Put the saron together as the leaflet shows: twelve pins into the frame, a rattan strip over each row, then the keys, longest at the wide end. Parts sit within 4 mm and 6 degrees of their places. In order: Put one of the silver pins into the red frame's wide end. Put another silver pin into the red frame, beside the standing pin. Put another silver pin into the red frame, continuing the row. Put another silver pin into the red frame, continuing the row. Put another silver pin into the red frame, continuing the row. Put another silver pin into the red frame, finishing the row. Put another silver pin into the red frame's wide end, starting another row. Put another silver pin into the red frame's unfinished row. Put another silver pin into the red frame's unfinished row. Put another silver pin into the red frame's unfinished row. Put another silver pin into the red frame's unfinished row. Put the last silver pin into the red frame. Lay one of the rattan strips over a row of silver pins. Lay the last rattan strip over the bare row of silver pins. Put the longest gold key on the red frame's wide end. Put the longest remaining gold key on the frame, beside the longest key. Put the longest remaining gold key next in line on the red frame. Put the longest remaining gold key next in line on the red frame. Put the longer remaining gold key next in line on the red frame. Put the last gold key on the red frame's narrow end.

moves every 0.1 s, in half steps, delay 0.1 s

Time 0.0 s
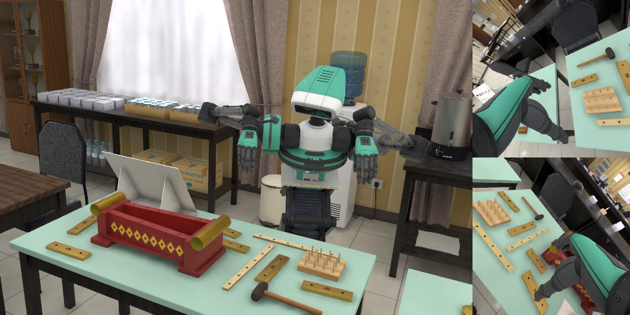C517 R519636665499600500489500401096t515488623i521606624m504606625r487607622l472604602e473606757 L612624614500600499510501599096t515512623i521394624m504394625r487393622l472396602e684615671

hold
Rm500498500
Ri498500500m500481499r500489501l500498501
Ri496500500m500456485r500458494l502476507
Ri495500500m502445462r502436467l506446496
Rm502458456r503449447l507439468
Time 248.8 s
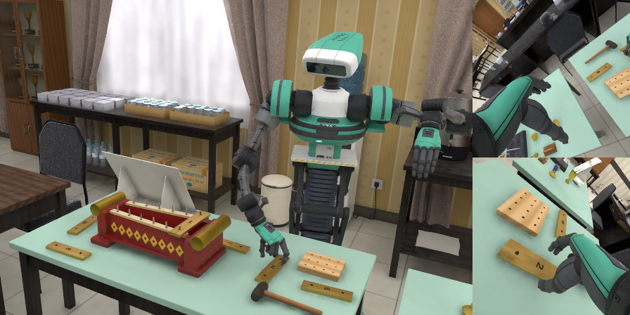C517 R538701597500600500585500447065t515507625i523587626m506587626r490540566l479539560e516639689 L655609593500600500544500590096t515512623i521394624m504394625r487393622l472396602e724587670

hold
hold
R500504500
R503508501
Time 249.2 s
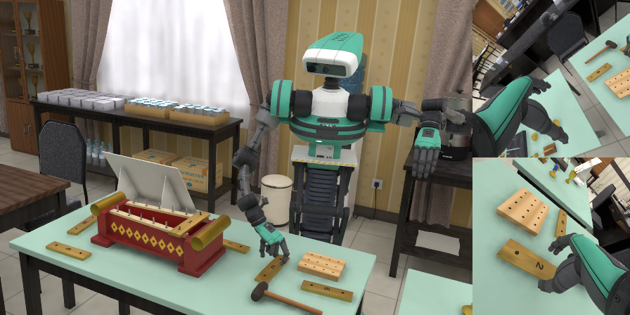C517 R538701597500600499585500447065t515507625i523587626m506587626r490540566l479539560e516639689 L655609593500600500544500590096t515512623i521394624m504394625r487393622l472396602e724587670

R503508501500498500500
R503508501
R503508501
R503510501
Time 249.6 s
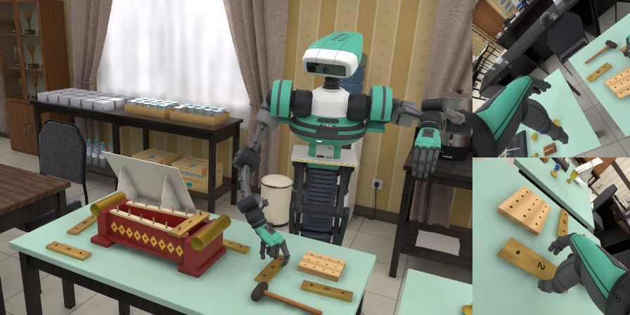C517 R539703597500600500585500448065t515507625i523587626m506587626r490540566l479539560e516639688 L655609593500600500544500590096t515512623i521394624m504394625r487393622l472396602e724587670

R500510500
R500510500
R503508501500498500500
R503510501
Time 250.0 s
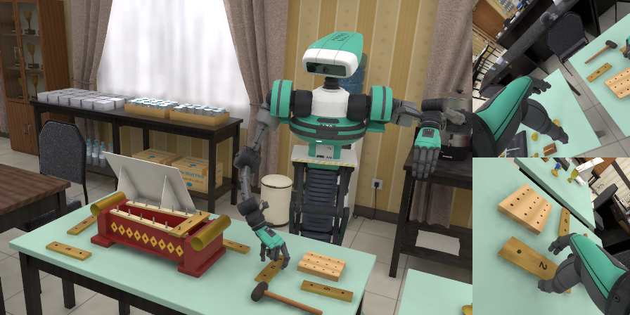C517 R539705597500600500585500448065t515507625i523587626m506587626r490540566l479539560e517640688 L655609593500600500544500590096t515512623i521394624m504394625r487393622l472396602e724587670

R500510500
R500510500
R500508500
R500510500
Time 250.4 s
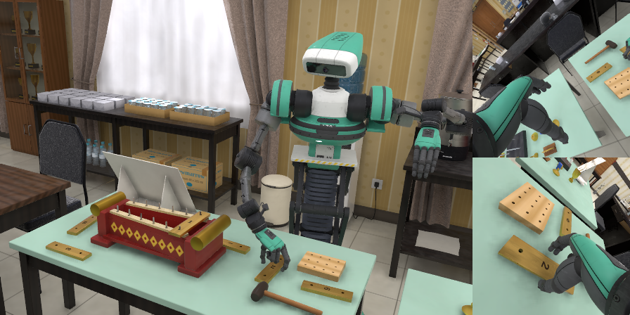C517 R540708597500600500586500449065t515507625i523587626m506587626r490540566l479539560e518640687 L655609593500600500544500590096t515512623i521394624m504394625r487393622l472396602e724587670

R500510500
R500510500
R500508500
R500506500
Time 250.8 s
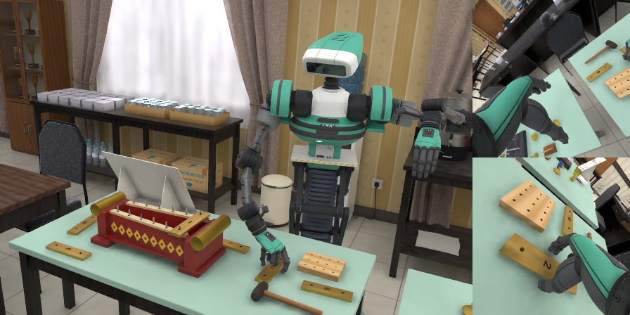C517 R539710597500600500586500449065t515507625i523587626m506587626r490540566l479539560e519640687 L655609593500600500544500590096t515512623i521394624m504394625r487393622l472396602e724587670

R500506500
R500506500
R500504500
R500500500t500504500i500499500m500497500
Rt500510500i500496500m500494499r500500497l500500498
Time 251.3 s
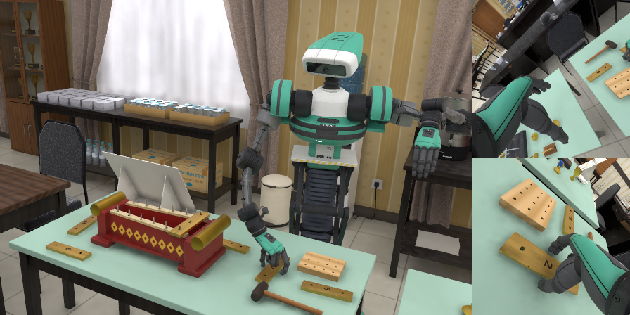C517 R540711597500600500586500449065t515507625i523587626m506587626r490540566l479539560e519640686 L655609593500600500544500590096t515512623i521394624m504394625r487393622l472396602e724587670

Rt500517499i500493500m500492499l501500497
Rt500516499i500492500m500494499
R501500502t501515498i500491499m500493499r500500497l501501497
Rt501515498i500491499m500491499
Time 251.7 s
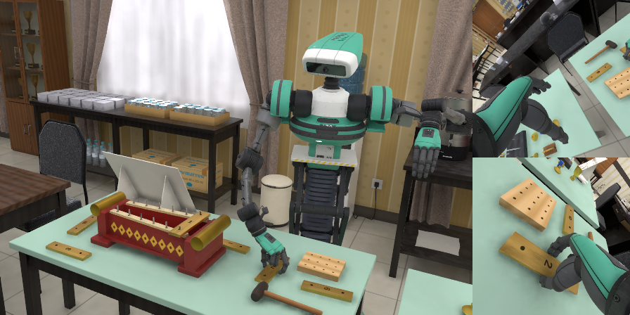C517 R539711597499600500586501449049t515516625i523580626m506579625r490540563l479539557e519640686 L655609593500600500544500590096t515512623i521394624m504394625r487393622l472396602e724587670

Rt500491500i500507500m500507501r500500502l500500502
Rt500486500i500511500m500511501r499501504l500498503
Rt500485499i500513499m500513500
Rt500492500i500505500m500505500r500500502l500500502
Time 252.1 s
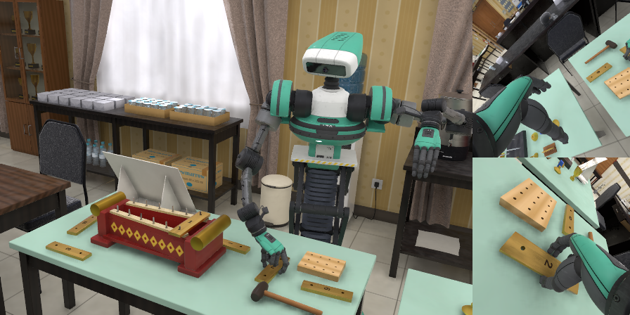C517 R540711597499600500586500449056t515512625i523583626m506583625r490540564l479539558e519640686 L655609593500600500544500590096t515512623i521394624m504394625r487393622l472396602e724587670

Rt500505500i500495500m500495500
Rt500506500i500494500m500495500
Ri500495500m500495500
Rt500504500i500495500m500495500
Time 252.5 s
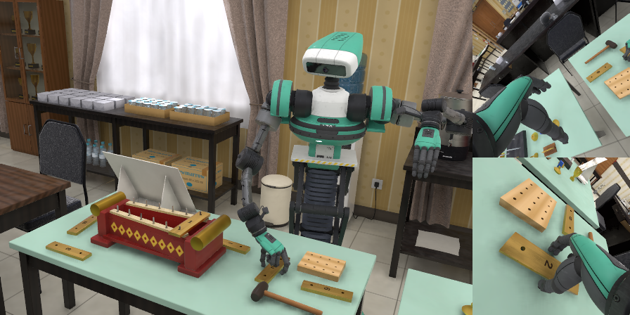C517 R540711597500600500586500449061t515508624i524584625m506584625r490541566l479539559e519640686 L655609593500600500544500590096t515512623i521394624m504394625r487393622l472396602e724587670

Rt500505500i500495500m500495500
Ri500495500m500495500
Rt500504500i500495500m500495500
Rt500504500i500495500m500495500
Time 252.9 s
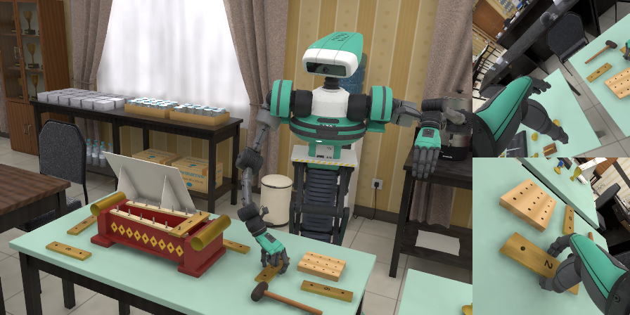C517 R540711597500600500586500449051t515513624i524579625m506579625r490541566l479539560e519640686 L655609593500600500544500590096t515512623i521394624m504394625r487393622l472396602e724587670

Rt500504500i500495500m500495500
Rt500501500i500499500m500499500
Rt501516498i499493499m500492498r500500498l500500499
Rt502531493i499486497m500486495r500500497l500500497
Rt503539488i498481495m500482493l501500497
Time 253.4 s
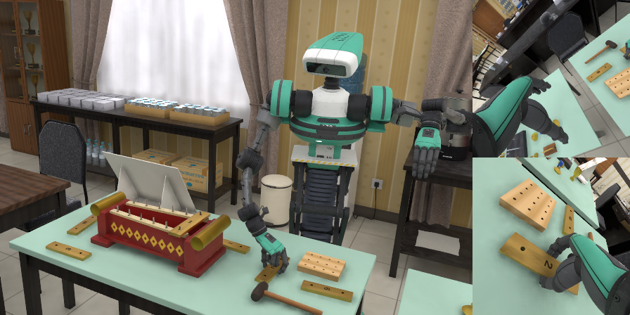C517 R540711597500600500586500449045t515515624i524575625m506575626r490541566l479539559e519640686 L655609593500600500544500590096t515512623i521394624m504394625r487393622l472396602e724587670

Rr500500497
Rt503539488i498479495m499480493r500500497l501501498
Rl500500498
Rr500500497l500500498
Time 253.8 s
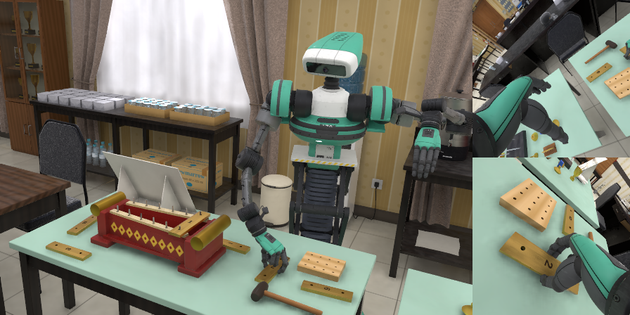C517 R539711597499600500586500449042t515517624i523574625m507574625r490541562l479539556e519640686 L655609593500600500544500590096t515512623i521394624m504394625r487393622l472396602e724587670

Rl500500498
Rt504539487r500500497l500501498
R499502498
hold
Rr499501499l500501498
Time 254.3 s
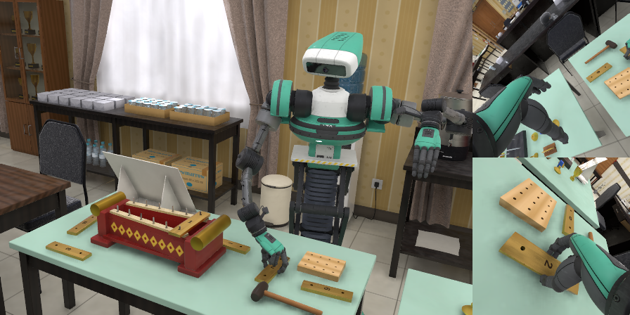C517 R539711597499600500586500449042t515517624i524574625m506574625r491540558l479540553e519640686 L655609593500600500544500590096t515512623i521394624m504394625r487393622l472396602e724587670

hold
hold
R498484501r500501499l500501499
R497464502500504500500
R490442499499512498500
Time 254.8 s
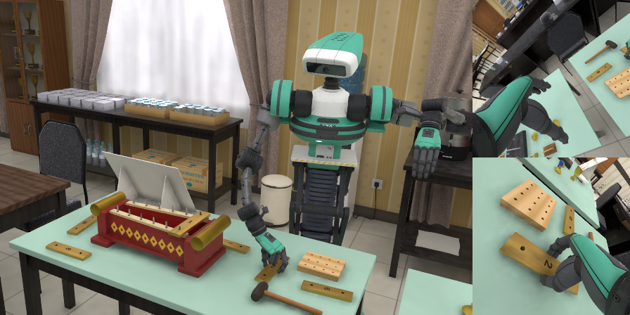C517 R539710598499600500586501449042t516517625i524574625m506574625r490542557l478542551e519640687 L655610593500600500544500590096t515512623i521394624m504394625r487393622l472396602e724587670

R482430505499522498500
R475426509499530498500
R470432509500536500500
R468440509502538499500
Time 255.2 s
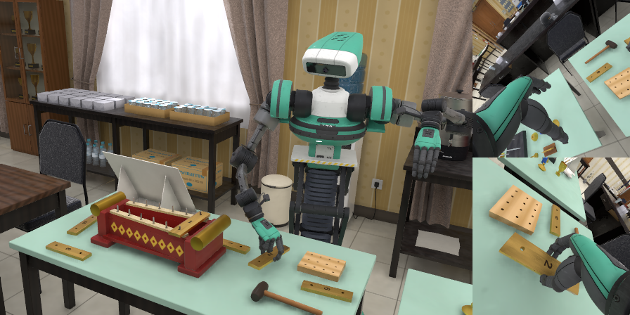C517 R535697598500600500575500434042t516517625i524574626m506574625r490542556l478542551e513640693 L655609593500600500544500590096t515512623i521394624m504394625r487393622l472396602e724587670

R469446510502538499500
R468444509500538500500
R469444508500538500500
R470444509500538500500
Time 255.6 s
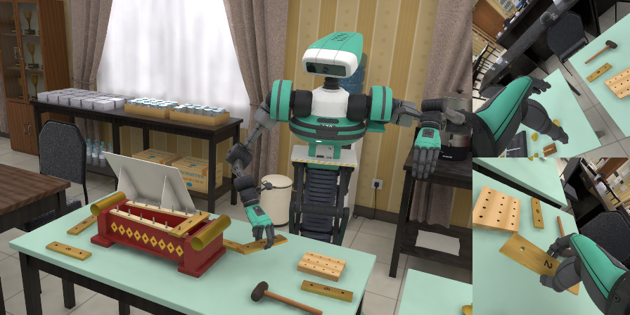C517 R528686600500600500554500416042t516517625i524574626m506574625r490542556l478542551e508640701 L654610593500600500544500590096t515512623i521394624m504394625r487393622l472396602e724587670

R469444510500538500500
R469444510500538500500
R469446510502538499500
R469448510502538499500
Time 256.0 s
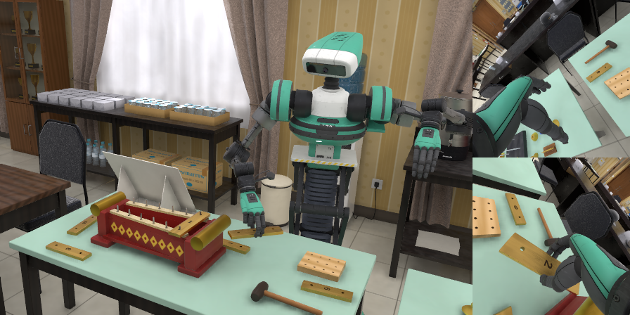C517 R521676602500600500528500404042t516517625i524574626m506574625r490542556l478542551e506640707 L655610593500600500544500590096t515512623i521394624m504394625r487393622l472396602e724587670

R468450509500536500500
R466454510500536500500
R467456511500538500500
R465460513500538500500
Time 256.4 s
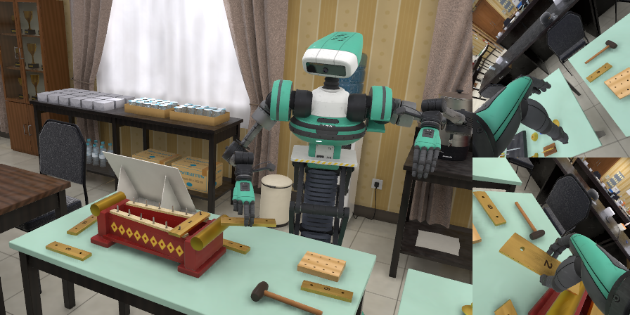C517 R514667604500600500500500400042t516517625i524574626m506574625r490542556l478542551e505640709 L655610593500600500544500590096t515512623i521394624m504394625r487393622l472396602e724587670

R464464511502538499500
R464470511502538499500
R464472511500538500500
R463478512501536502500
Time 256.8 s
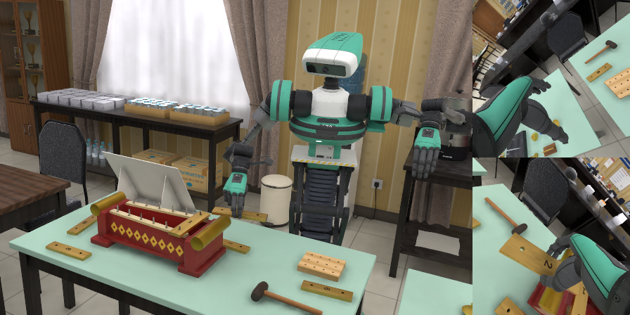C517 R506661606501600500472500404042t516517625i524574626m506574625r490542556l478542551e505640709 L654610593500600500544500590096t515512623i521394624m504394625r487393622l472396602e724587670

R460480511501536502500
R460482511500538500500
R461486513500538500500
R459490514500538500500
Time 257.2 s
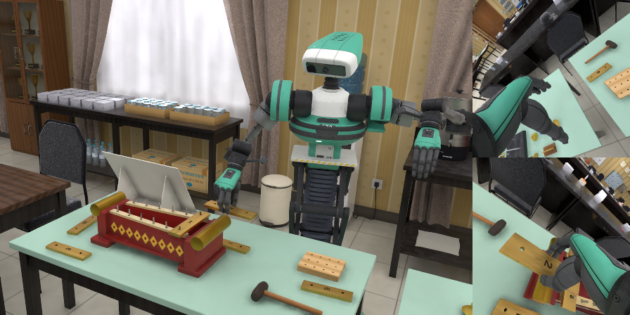C517 R498658608501600500447500415042t516517625i524574626m506574625r490542556l478542551e506641709 L654610593500600500544500590096t515512623i521394624m504394625r487393622l472396602e724587670

R458492512500538500500
R458494512503538501500
R458494512503536501500
R458492512500536500500
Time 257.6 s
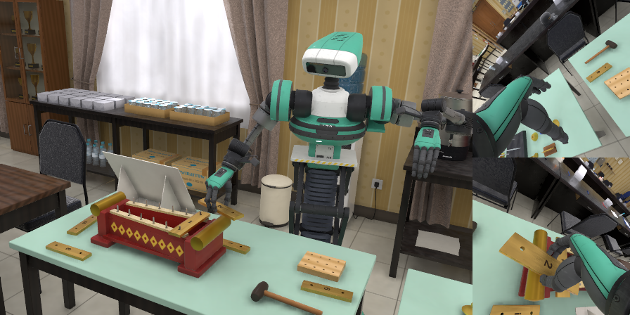C517 R488658611501600501425501434042t516517625i524574626m506574625r490542556l478542551e507641707 L654609593500600500544500590096t515512623i521394624m504394625r487393622l472396602e724587670

R458494512500538500500
R458494512500538500500
R458496512501538502500
R459496514501538502500
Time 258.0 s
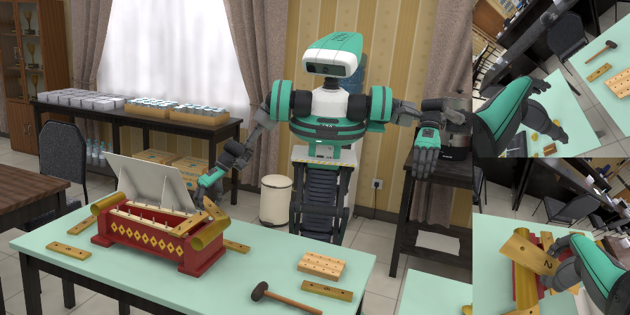C517 R479659613501600500410501457042t516517625i524574626m506574625r490542556l478542551e508641704 L654609593500600500544500590096t515512623i521394624m504394625r487393622l472396602e724587670

R461496513500538500500
R458496512500538500500
R458496512500538500500
R458496512501538502500
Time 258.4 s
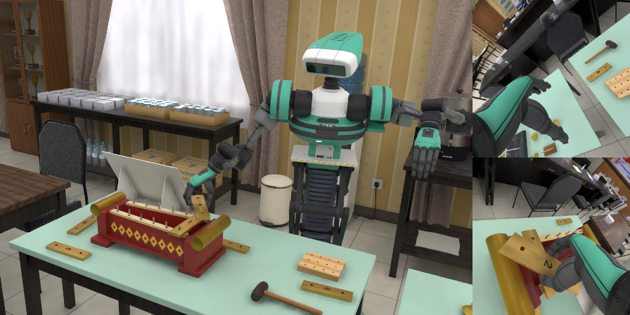C517 R470659616501600500401501484042t516517625i524574626m506574625r490542556l478542551e509640700 L654610593500600500544500590096t515512623i521394624m504394625r487393622l472396602e724587670

R460498511501536502500
R459498514500536500500
R459498514500538500500
R458496512500538500500
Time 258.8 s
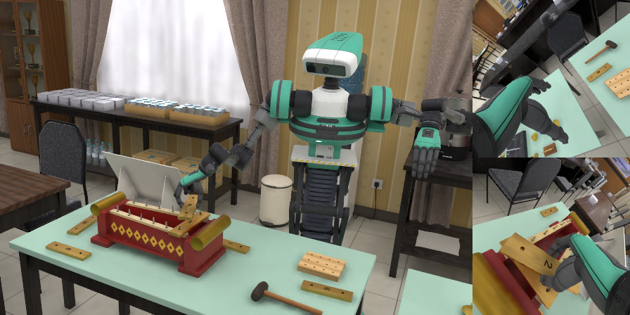C517 R461661619501600500401501512042t516517625i524574626m506574625r490542556l478542551e509638695 L654610593500600500544500590096t515512623i521394624m504394625r487393622l472396602e724587670

R460498511500536500500t502539487m499481494r500501499
R461502513501536502500
R465508513499532503500
R477514508498522501500
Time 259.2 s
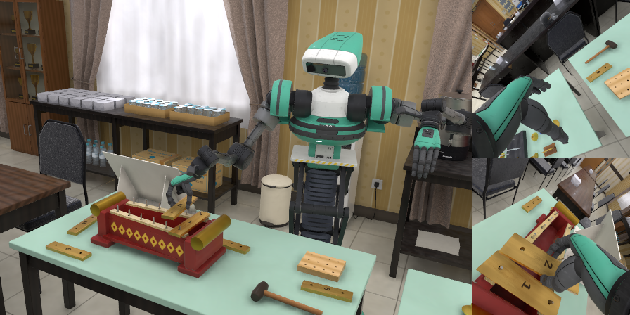C517 R452663621501600501408501538042t514517624i524574626m506574626r490543556l478542550e509635688 L654610593500600500544500590096t515512623i521394624m504394625r487393622l472396602e724587670

R489520505500512500500
R498512501
hold
R503492501
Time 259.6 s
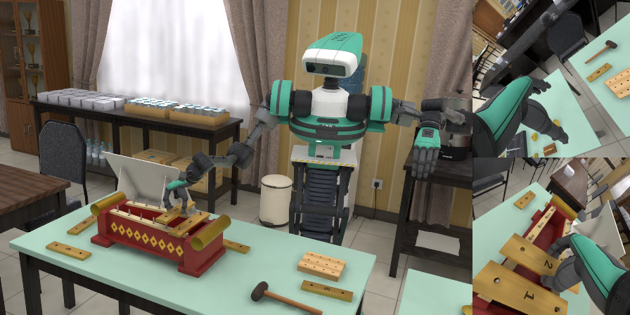C517 R450667622501600501411501546042t514517624i524574626m506574626r490543556l478542550e509634686 L654610593500600500544500590096t515512623i521394624m504394625r487393622l472396602e724587670

hold
R501492502
hold
R501490502
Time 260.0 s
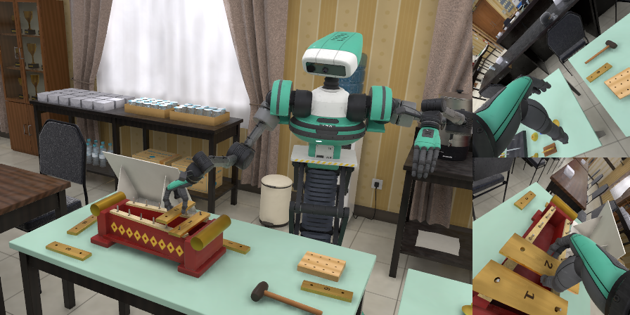C517 R450667622501600500411501545042t514517624i524574626m506574626r490543556l478542550e509634686 L654609593500600500544500590096t515512623i521394624m504394625r487393622l472396602e724587670

R501488502
hold
hold
hold
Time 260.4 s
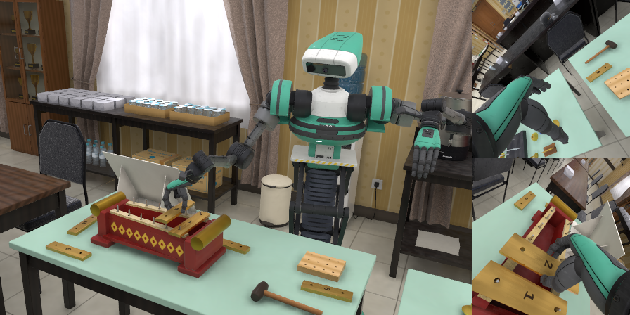C517 R450667622501600500411501545042t514517624i524574626m506574626r490543556l478542550e509634686 L654609593500600500544500590096t515512623i521394624m504394625r487393622l472396602e724587670

R503492501t505539487m500480493
R503494501498500501500
R506496501
R504498502498500501500
R503496501498500501500
R503496501
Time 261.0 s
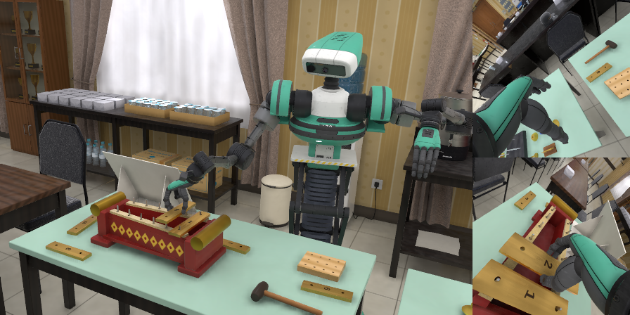C517 R450668622500600500411500545042t515517625i524574626m507574626r490543556l478542550e510634687 L654610593500600500544500590096t515512623i521394624m504394625r487393622l472396602e724587670

R503496501498500501500
R501498502
R501496502
R501498502
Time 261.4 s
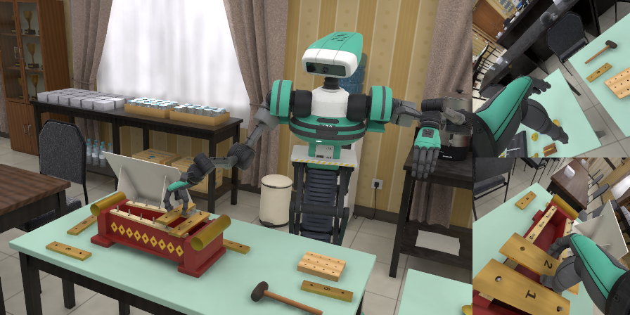C517 R450669622500600499411500545042t515517625i524574626m507574626r490543556l478542550e510635687 L654610593500600500544500590096t515512623i521394624m504394625r487393622l472396602e724587670

R501498502
R501498502
R501500502
R501502502498500497500
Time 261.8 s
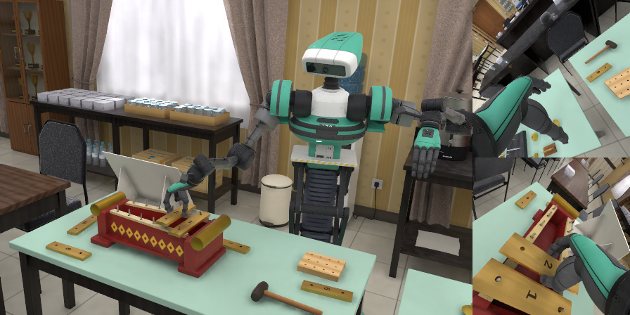C517 R450670622500600499411500545042t515517625i524574626m507574626r490543555l478542550e510635687 L654610593500600500544500590096t515512623i521394624m504394625r487393622l472396602e724587670

R501502502496500493500
R498500501496500493500
R499502503496500493500
R499500503496500493500
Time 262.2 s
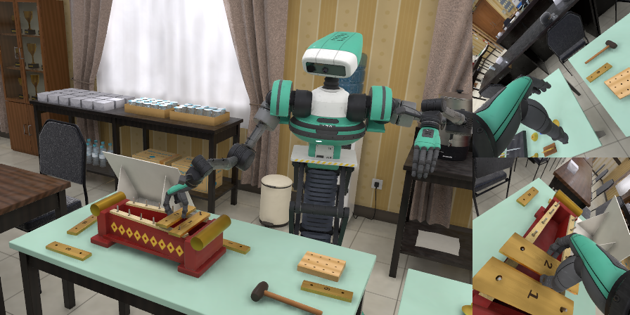C517 R450672622504600497411505545042t515517625i524574626m507574626r490543556l478542550e510635687 L654609593500600500544500590096t515512623i521394624m504394625r487393622l472396602e724587670

R501500502496500493500
R500498500497500495500
R500498500
hold
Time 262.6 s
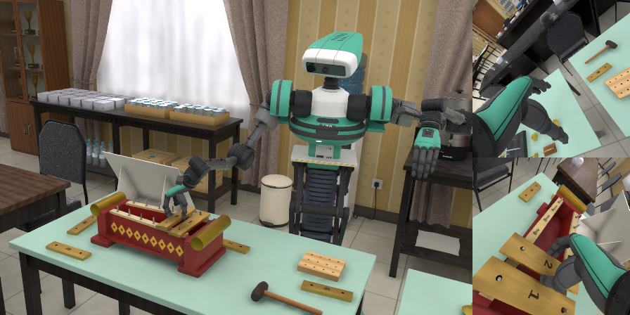C517 R450674622509599494411510545042t515517625i524574626m507574626r490543556l478542550e510635687 L654609593500600500544500590096t515512623i521394624m504394625r487393622l472396602e724587670

hold
hold
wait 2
R502492503
hold
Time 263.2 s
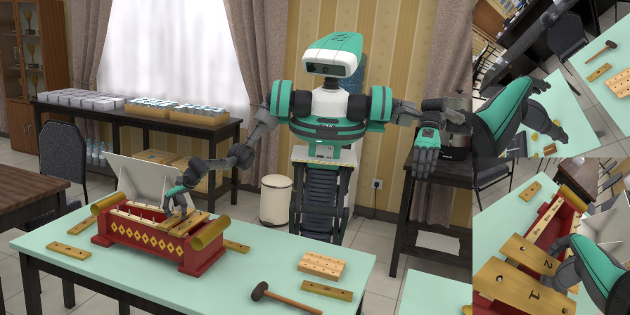C517 R450674622509599494411510545042t515517625i524574626m507574626r490543556l478542550e510635687 L654609593500600500544500590096t515512623i521394624m504394625r487393622l472396602e724587670

hold
hold
R503498501t502521496i499489498m499490497
Rt499500500i500499500m500499500
Rt500499500i500501500m500501500
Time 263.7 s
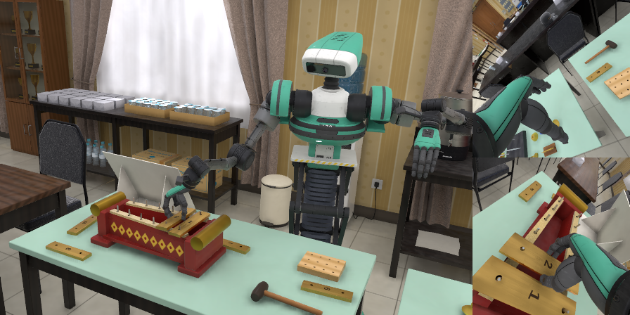C517 R450675622509599494411510545043t515517625i524574626m507574626r490543555l478542550e510635688 L654609593500600500544500590096t515512623i521394624m504394625r487393622l472396602e724587670

R503492501t500498500i500501500m500501500
R503482501t500498500i500502500m500502500
R501468502t500497500i500502500m500502500e488492500
R500452500t500494500i500507500m500507500r500499504l500498503
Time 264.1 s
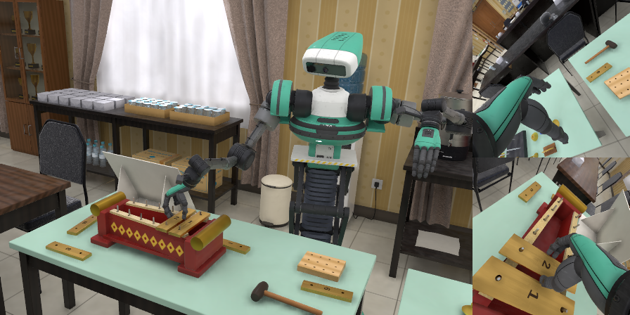C517 R450673622509599494411510545047t515515625i524576626m506577626r490543556l478542550e510635688 L655609593500600500544500590096t515512623i521394624m504394625r487393622l472396602e724587670

R501440502t500496500i500505500m500505500l500499503
R501446502m500503499r500498507l501498506
R499462503t500501499r500499504l501499503
R500480500t500501500r500500502l500500502
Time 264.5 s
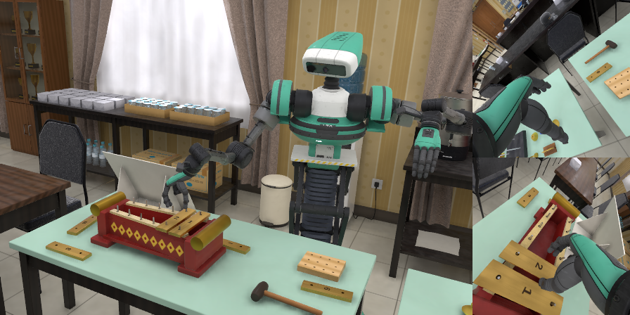C517 R450662622508599494411510545057t515510625i524582626m507582626r490541560l478540554e508633687 L655610593500600500544500590096t515512623i521394624m504394625r487393622l472396602e724587670

Rt500501500r500500502l500500502
hold
hold
Rr500500502l500500502
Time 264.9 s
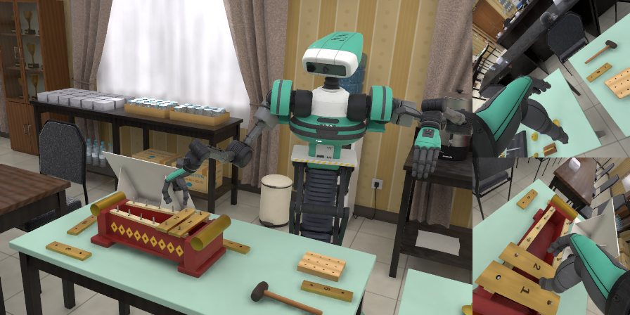C517 R450659622509599494411510545056t515512624i524582626m507582625r490541564l478540557e507632686 L655610593500600500544500590096t515512623i521394624m504394625r487393622l472396602e724587670

hold
R500500500
R499502498l501499501
hold
hold
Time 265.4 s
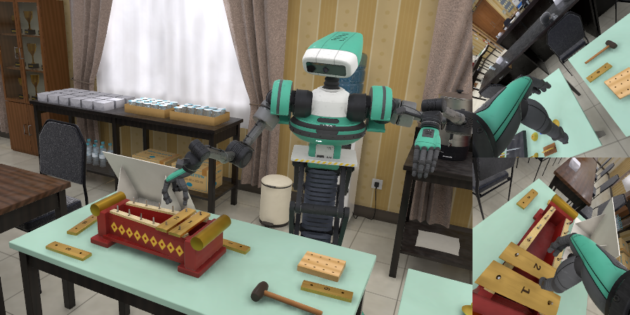C517 R450660622509599494411510545055t515512624i524582626m507582625r490541565l479539560e507632686 L655609593500600500544500590096t515512623i521394624m504394625r487393622l472396602e724587670

hold
R498492501 L500494500
R498478501e517486489 L501478502e497492499
R498462501e530470483 L501462502e496482498
R501454502e531456482 L500456500e493476497
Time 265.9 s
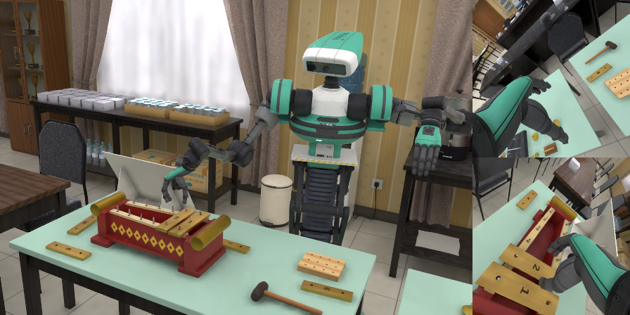C517 R450656622509599494411511545055t515512624i524582626m507582625r490541566l479539560e508631685 L655606593500600500544500590096t515512623i521394624m504394625r487393622l472396602e724587670

R501464502e531458485 L498466501e493478497
R500478500e528470485 L498478501e496486498
R500494500e520490487 Le496500498
L499502498
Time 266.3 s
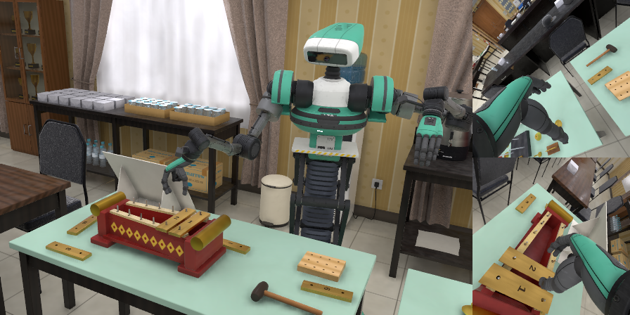C517 R450650622509599494411511545055t515512624i524582626m507582625r490541566l479539560e515622682 L655600593500600500544500590096t515512623i521394624m504394625r487393622l472396602e723582669

hold
hold
hold
B499500501
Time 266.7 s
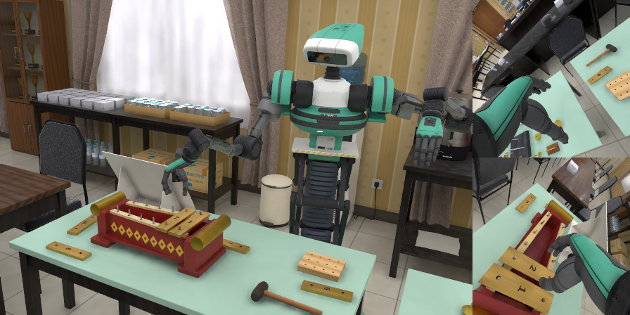C517 R450650622509599494411511545055t515512624i524582626m507582625r490541566l479539560e516623681 L655600593500600500544500590096t515512623i521394624m504394625r487393622l472396602e723583669

B497498504
B494494509
B491491514
B488488520
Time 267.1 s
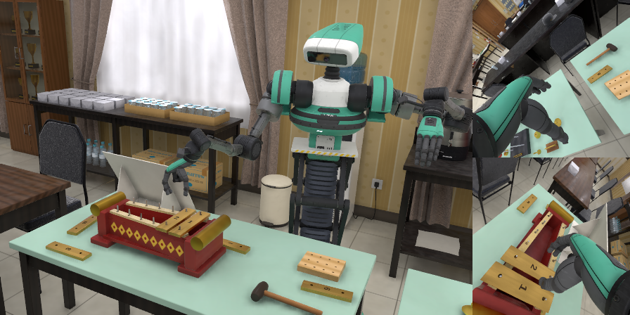C517 R451650621509599495410510543055t515512624i524582626m507582625r490541566l479539560e516623681 L656600595500600500542500591096t515512623i521394624m504394625r487393622l472396602e723583672

B484485525
B480482530
B478479535
B475475540
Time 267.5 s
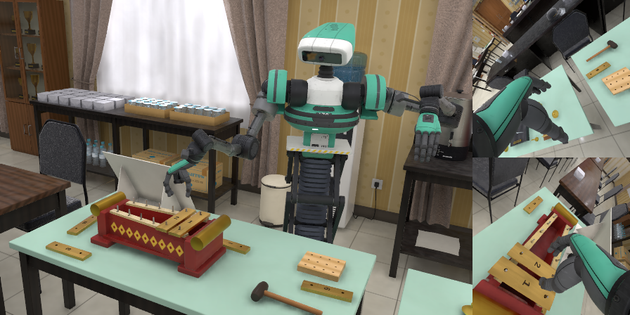C517 R453650617509599495407510536055t515512624i524582626m507582625r490541566l479539560e513623683 L660600609500600500535500594096t515512623i521394624m504394625r487393622l472396602e721583688

B472473544
B470471548
B468468551
B466465554
